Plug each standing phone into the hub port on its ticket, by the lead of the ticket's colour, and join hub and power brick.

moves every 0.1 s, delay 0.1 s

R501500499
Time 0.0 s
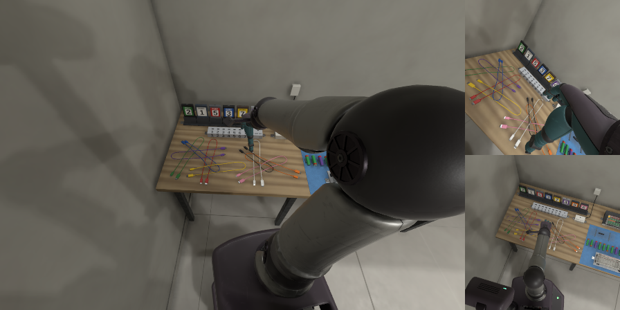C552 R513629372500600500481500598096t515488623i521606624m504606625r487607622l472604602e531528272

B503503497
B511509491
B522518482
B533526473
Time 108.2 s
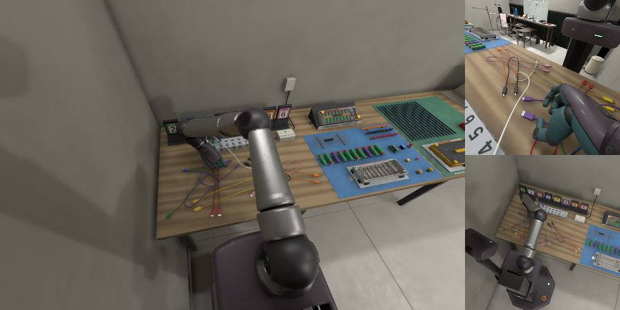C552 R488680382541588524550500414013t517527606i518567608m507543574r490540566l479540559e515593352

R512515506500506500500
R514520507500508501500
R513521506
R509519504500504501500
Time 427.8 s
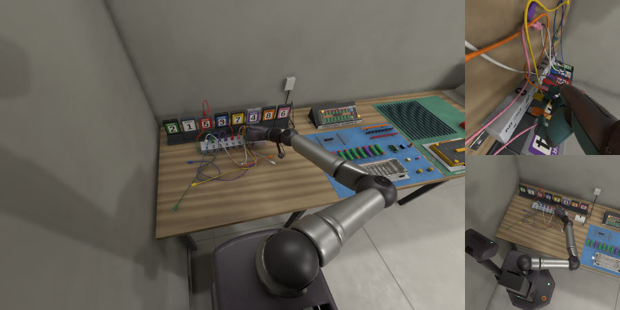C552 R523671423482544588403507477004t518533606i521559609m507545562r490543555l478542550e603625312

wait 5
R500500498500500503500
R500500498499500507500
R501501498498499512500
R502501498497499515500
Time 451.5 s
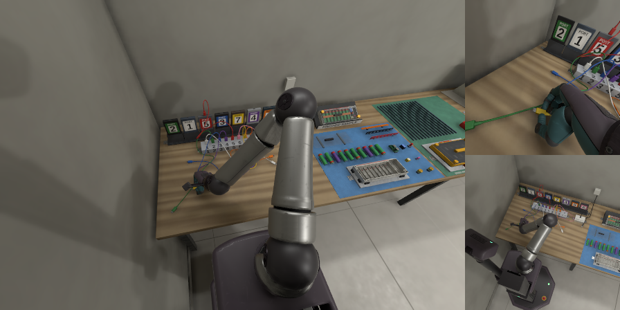C552 R457690351468594490469500595001t518535606i518559608m506543573r490540564l479539558e538573345

R501502498m500500497r500500497
Rm500500497r500500497l500500498
R501503498m500500497r500500497l500500498
Rm500500497r500500497l500500498
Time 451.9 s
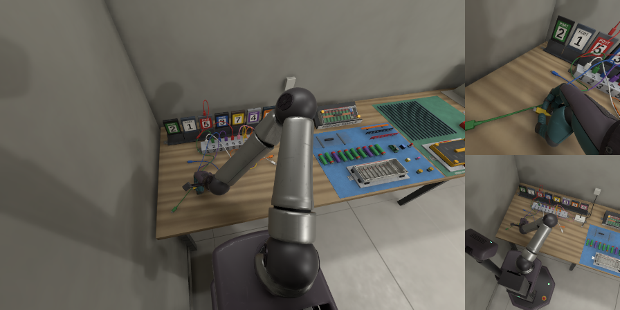C552 R457690351468594490469499595000t518536606i518559608m507544569r490540561l479540555e538573345

hold
Rm500500497r500501498l500501498
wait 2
R501499499m500501498r499501498l500501499
R501498499
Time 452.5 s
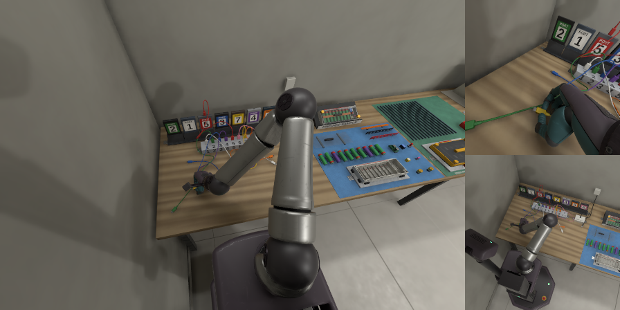C552 R457690351468594490469499595000t518536606i518559608m507544564r490541558l479541552e538573345

R501492499500499499500
R501485500502498498500r500502499
R500475503504496497500t502520487i504480487l500500499
R499468506507494495500t502516490i504484490m500501499
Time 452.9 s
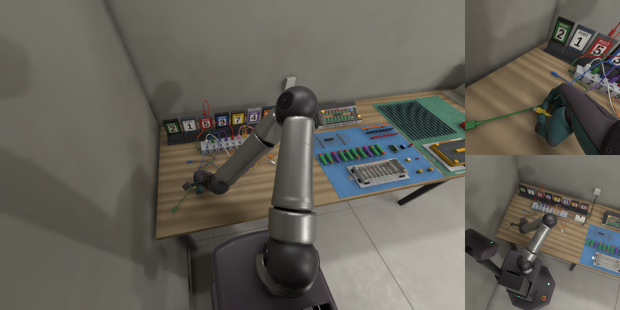C552 R458687351469595491468499595001t518536606i518559608m507545563r490543556l478542551e537568342

R499463510511491493500t501512493i503488493m500501498r500501499l500501499
R499460513514489491500t500510494i502489494m500501499
R499458515517487490500
R499456517518487489500t501510495m500500501l501499500e487459460
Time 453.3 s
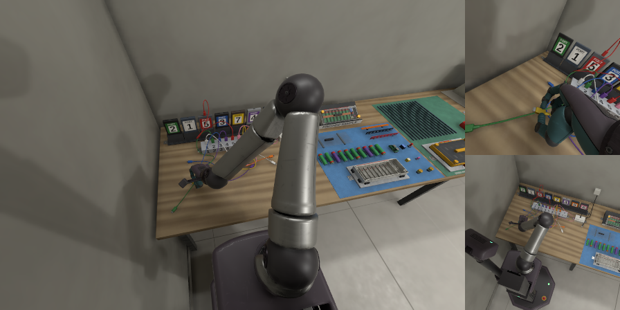C552 R458678354476597497461493592001t518536606i521558608m507546561r490544555l478543550e534558335

R499454519519487489500
R500453522519487489500
R501452525520487490500
R501451527519487490500
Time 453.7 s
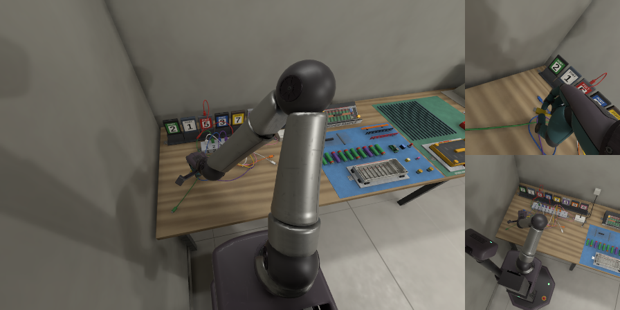C552 R458664361487598514447481583002t518535606i518558608m507546562r490544555l478542550e530545322

R503451529519487490500
R505451532519486490500
R507452535518485490500
R511454538517484490500t501512493i502488493r500500501l500500501
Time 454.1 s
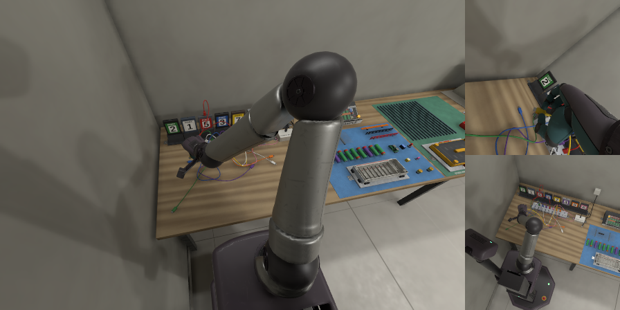C552 R458649371494595532433472569002t518535606i518558608m507546562r490544555l478542550e529537310

R515456540517484490500
R519459542516483490500t502514492i503486492
R523464544516483490500t502516491i504484490
R527469546516483490500t502518489i504483488
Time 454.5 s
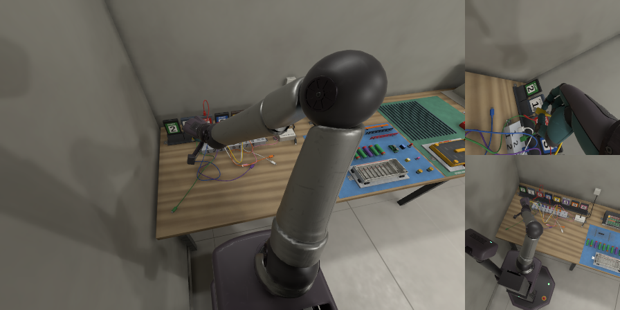C552 R462635384497588548419470551002t518535606i518558608m507546562r490544556l478542551e535535305

R532475547516483490500t502521487i504481487
R535480547517483491500t502523485i505479485
R538485547517483491500t502522485
R539491546518484492500
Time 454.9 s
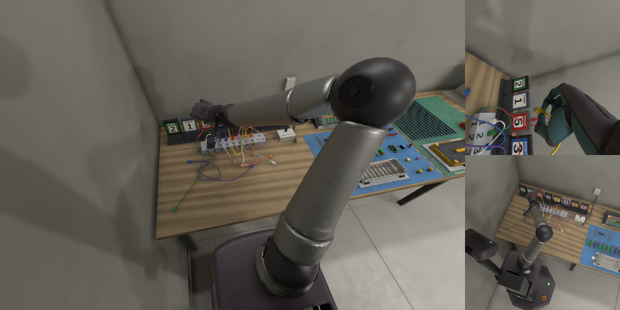C552 R471626398497579561408473529001t519536606i519558609m507546562r490544556l478542551e550540310

R540497545519485493500
R540504543520485493500
R539510541521486493500
R538515539521487493500
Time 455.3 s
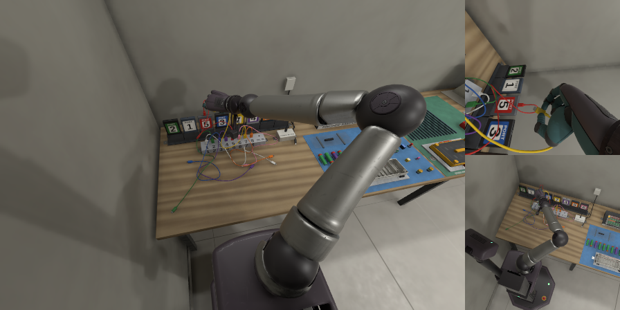C552 R484625415491564576402479506001t519536607i518558608m507546562r490544556l478542551e578564321

R536519536521487493500e552602517
R535522535520488494500e543609512
R533525532519489495500
R530527530516491496500
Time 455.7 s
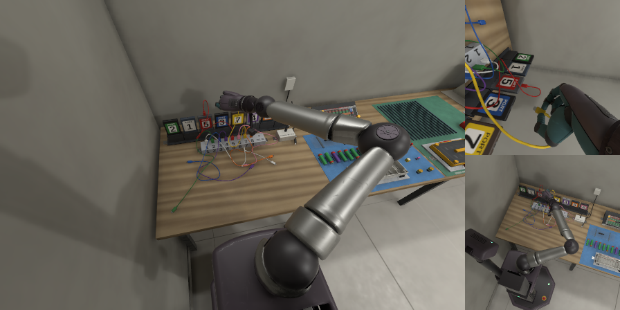C552 R495630427483547586402487488001t519536607i518558608m507546562r490544556l478542551e593596325

R526528527512493497500t501518488i504482487r500500499l500500499
R522527525508495497500t500514492i503486491m500500499
R517525521505497498500t499510494i502489493
R513522517t500511494
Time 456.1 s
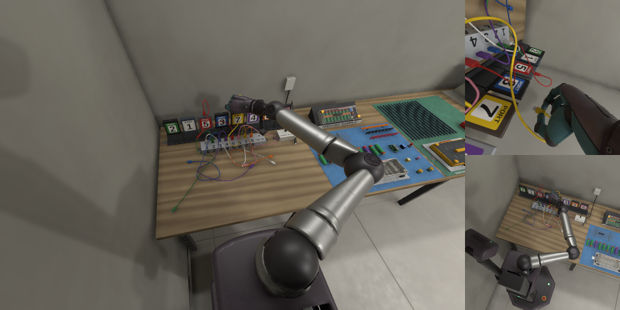C552 R502637435478537590402493480001t519536607i518558608m507546562r490543555l478542550e594617326

R509516512t500511494m500500501
R506511509
R503506505
hold
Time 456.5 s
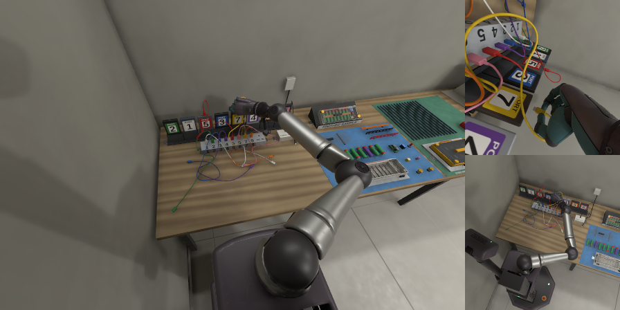C552 R506643439478535591403494478002t519535607i518558608m507546562r490543555l478542550e593626326

hold
hold
hold
hold
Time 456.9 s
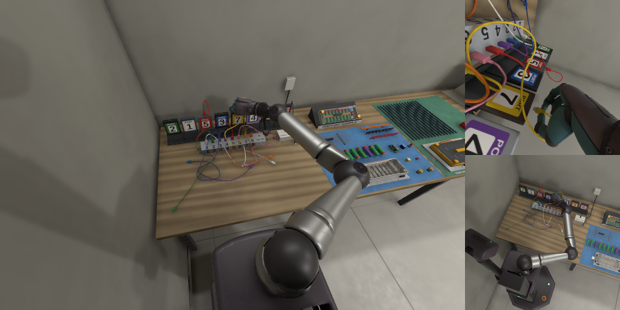C552 R506644440478536591403494478002t519535607i518558608m507546562r490543555l478542550e592627327

hold
R499498498
hold
hold
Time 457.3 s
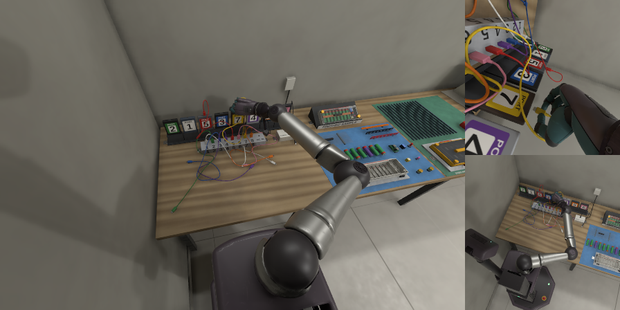C552 R506643440478536591403494478002t519535607i518558608m507546562r490543555l478542550e592626327

hold
hold
hold
hold
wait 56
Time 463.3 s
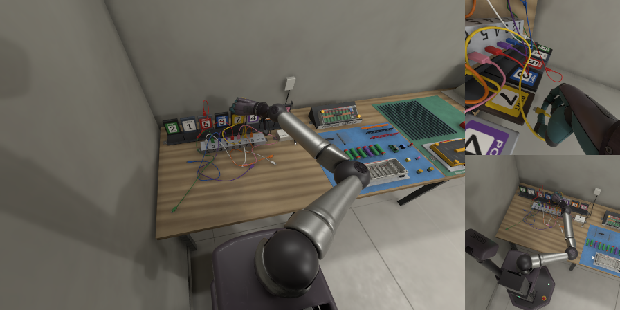C552 R506643440478536591403494478002t519535607i518558608m507546562r490543555l478542550e592626327

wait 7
R501501499500499499500
R501503499501497499500
R501504499501497499500
R501505499
R500504499
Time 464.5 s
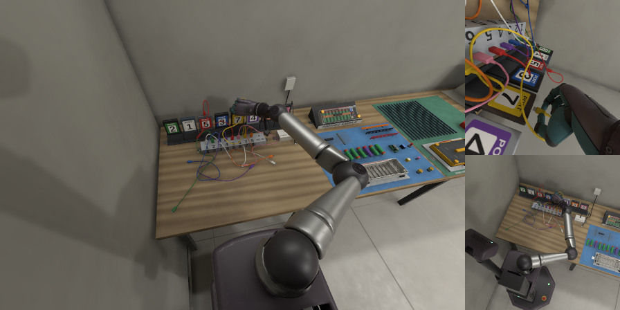C552 R506645440476535590403495476002t519535607i518558608m507546562r490543555l478542550e592628327

R500503499
hold
hold
Rt501514492i503487492l501500501
Rt501516491i503485491
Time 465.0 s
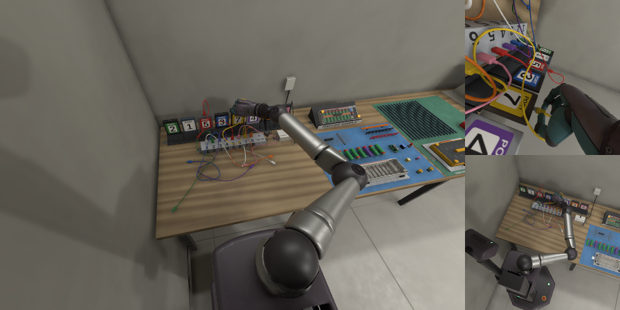C552 R506645440475535590403495476002t519535607i518558608m507546562r490543555l478542550e592629327

Rt501518489i504483489
Rt501520487i504481487
Rt502523484i505478484
R499501499
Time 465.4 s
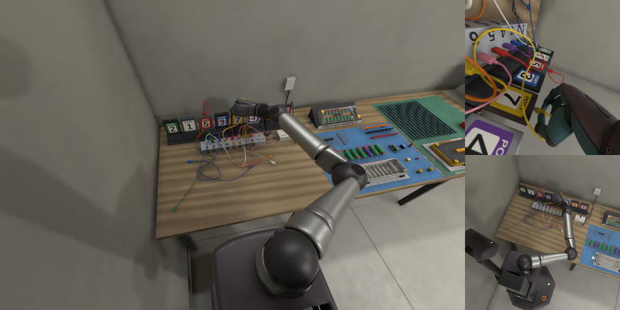C552 R506645440475535590403495476001t519536606i518558608m507546562r490543555l478542551e592629327

R498501500
R498501501
R497501502
R499501501
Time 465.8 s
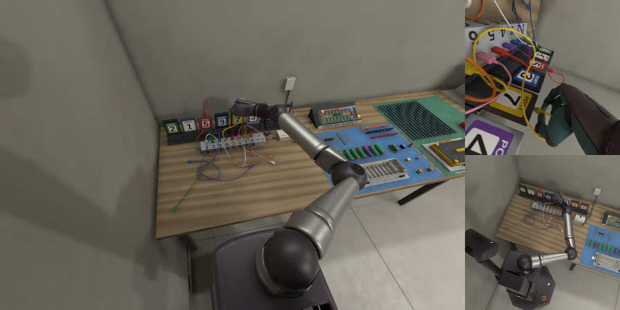C552 R506645441475535590403495476001t518536607i518558609m507546562r490543555l478542551e592629327

R500502499
hold
hold
R500501499
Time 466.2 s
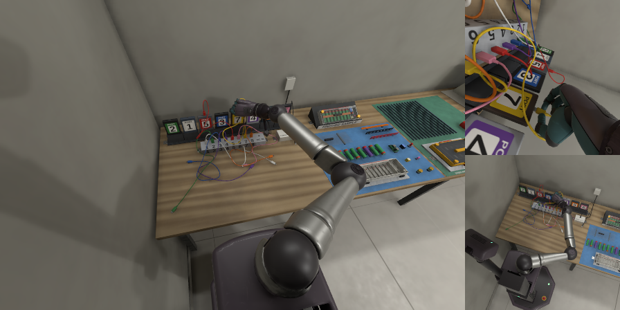C552 R506646441475535590403495475001t518536607i518559609m507546562r490543555l478542551e591629327

hold
hold
hold
hold
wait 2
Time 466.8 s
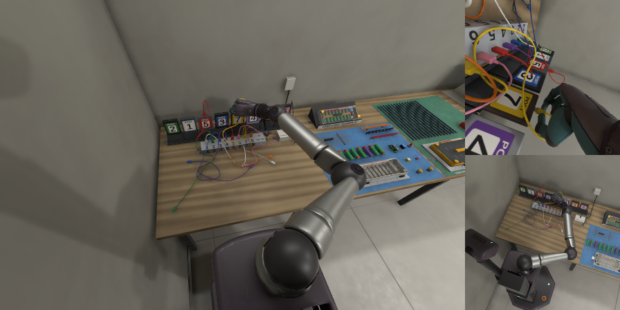C552 R506646441475535590403495475001t518536607i518558609m507546562r490543555l478542551e591629327

hold
hold
hold
hold
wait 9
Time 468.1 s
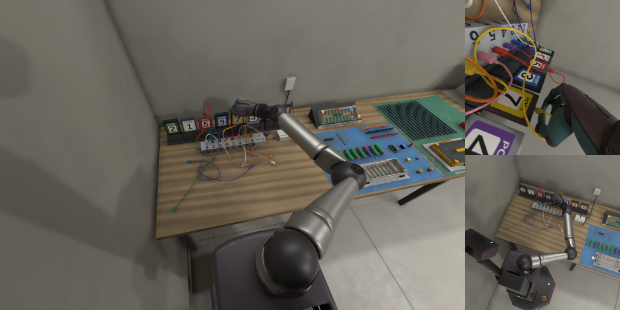C552 R506646441475535590403495476001t518536607i518558609m507546562r490543555l478542551e591629327

hold
hold
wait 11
Rt503521486i505480486
Rt502518489i504482488
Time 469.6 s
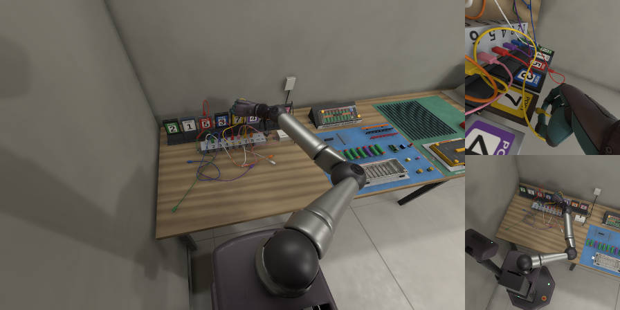C552 R506646441475535590403495476001t518536607i518558609m507546562r490543555l478542551e591629327

Rt502516491i504484490
Rt501515491i503485491
Rt502516490i504484490
Rt502518489i504482488
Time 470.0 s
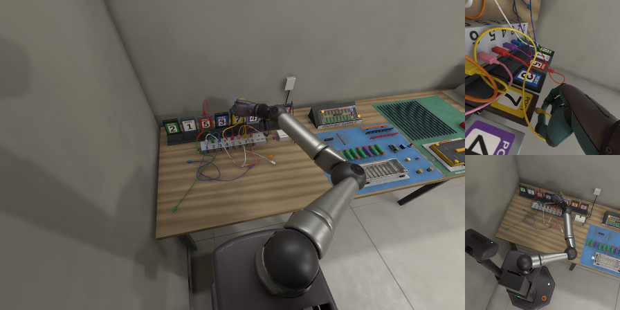C552 R506646441475535590403495476001t518536607i518558609m507546562r490543555l478542551e591629327

Rt502517490i504483489
Rt502518489i504482488
Rt501514493i503486492m500500499l500500499
Rt501511494i502488493
R500500500500497500500
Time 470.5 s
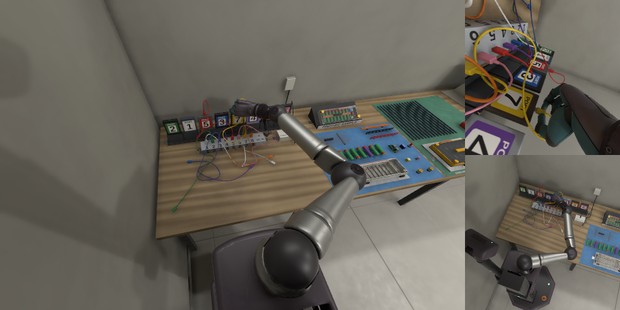C552 R506646441475535590403495476002t518536607i518558609m507546562r490543555l478542550e591629327

R501500500499494501500m500500501
R501501500499494502500l500500501
R501502499499495503500t501513493i503487492
R500502499499501502500t501515492i503485491
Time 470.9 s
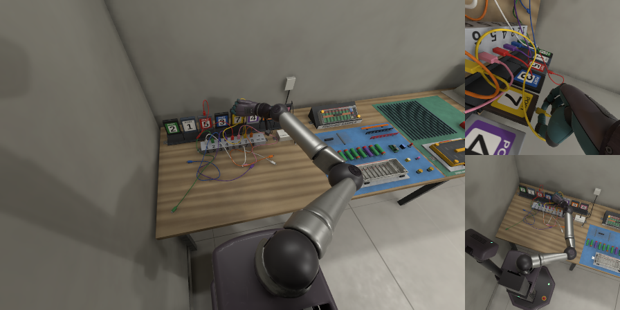C552 R506646441471536589405494471002t518536607i518558609m507546563r490543555l478542550e590632328

R499502499500507501500t502517490i504483489
R499502499500511500500t503519488i503481487
R500502499500512500500t504521486i504479485
R500502498500505500500t504523485i505478484
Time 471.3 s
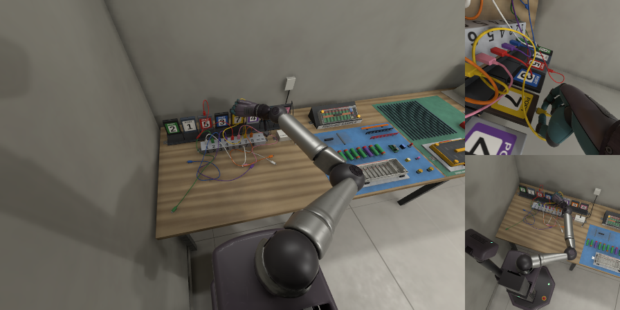C552 R506646441476536590403492477001t516536606i518559609m507546563r490543555l478542551e591631327

R500502499500498500500
R500503499500495500500
R500504500500495500500
hold
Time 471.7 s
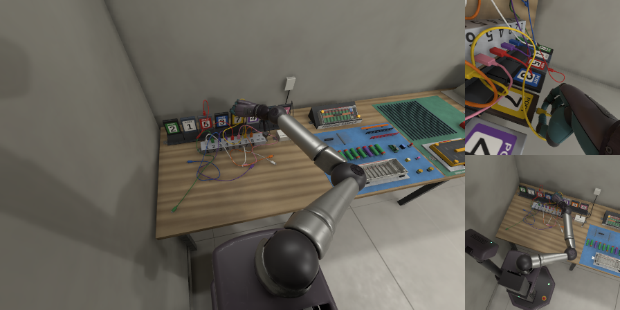C552 R506647441476536590403492477001t516536606i518559609m507546563r490543555l478542551e592630327

hold
hold
hold
R501504500501497502500
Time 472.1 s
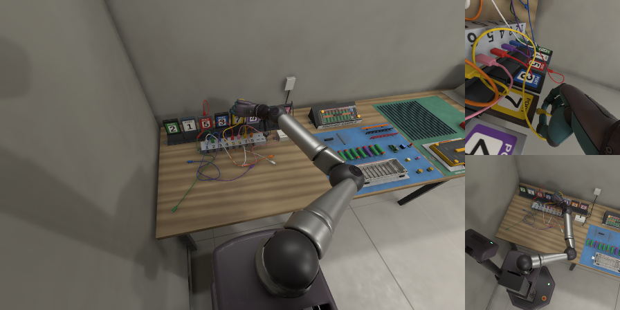C552 R506647441474536590403492476001t515536606i518559609m507546563r490543555l478542551e591631327

R502505499502495504500
R502505499502494506500
R502505499503495507500
R502505499502501506500
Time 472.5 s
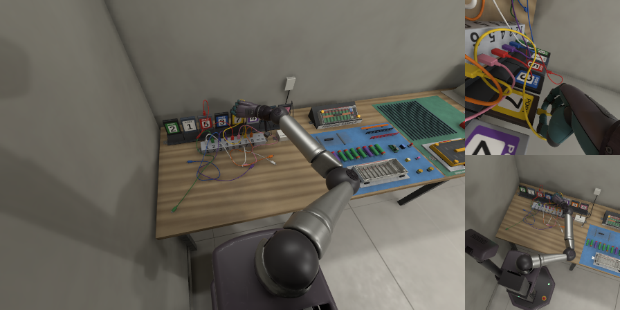C552 R506647441469533589405488471001t515537606i518559609m507546563r490543555l478542551e590636327

R501505499502507504500
R500504499501511501500
R500504499501512500500
R500503499501506500500
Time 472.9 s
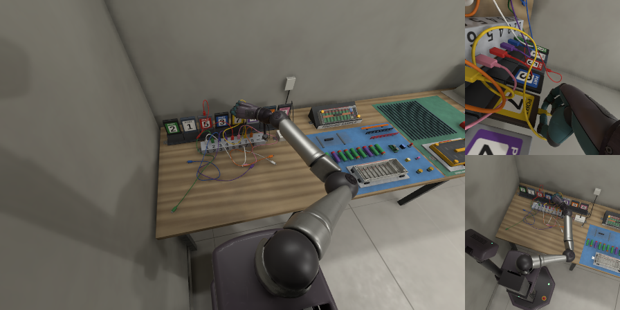C552 R506648441473530591404485477001t514537606i518559609m507546563r490543555l478542551e590640325

R501503499500499500500
R501504500500495500500
R501505500500495500500
hold
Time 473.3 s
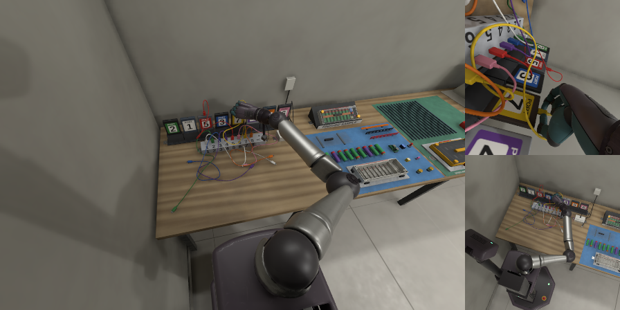C552 R506648441474530592404485477001t514537606i518559610m507546563r490543555l478542551e591639325

Ri505476482
R500505500
hold
hold
hold
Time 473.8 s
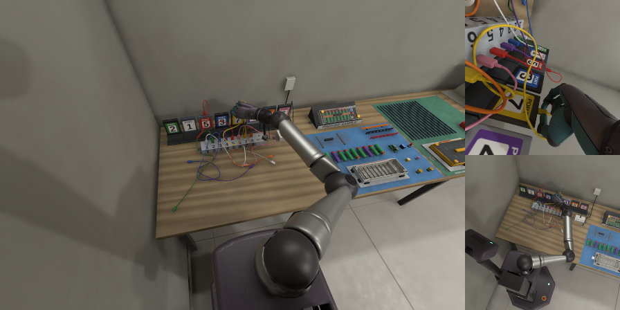C552 R506648441472530591404485476000t514537606i519559610m507546563r490543555l478542551e590641325

hold
hold
R500505500
R500506500
hold
R500507500
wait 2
R500505500i505477483m500499500r499500501
R500503500t506515491i503483488m500499503r500499502l501500501
R500501500t505502498i501496495m500499506r500497506l501498505
R500499500t504492501i499506498m500499509r500498505l501497506
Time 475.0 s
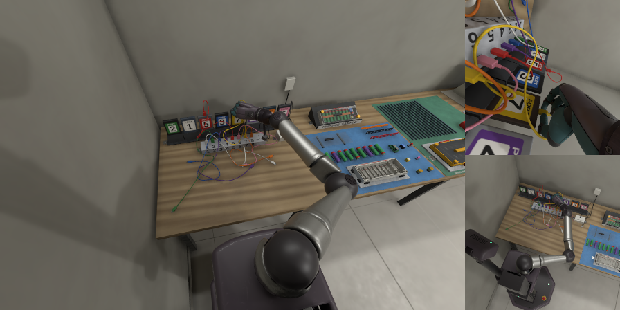C552 R506648441472530591404485476000t513537606i518559609m507545565r490543557l478542552e590641325

R500499498t504490502i499507499m500499508r500498507l501498506
R501496496t502489502i499507500
R502494490t502492501i500503500r500500504
R504493486t501495500l500500501e508500491
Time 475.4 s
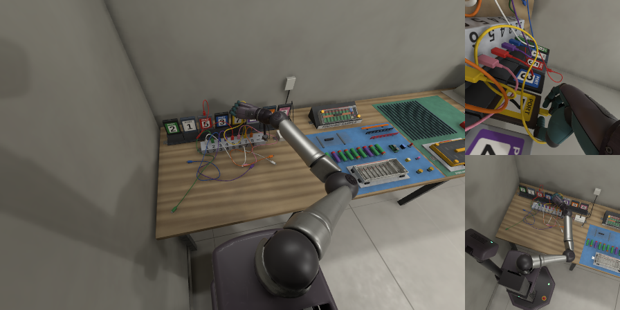C552 R506648440472530591404485475012t517528607i517566608m507543573r490540564l479539558e590640324

R507491479499499500500t500498499i500499500r500500501l500500501
R509490474498498499500
R511490472496495498500t500501499
R512492472494492497500t500501500
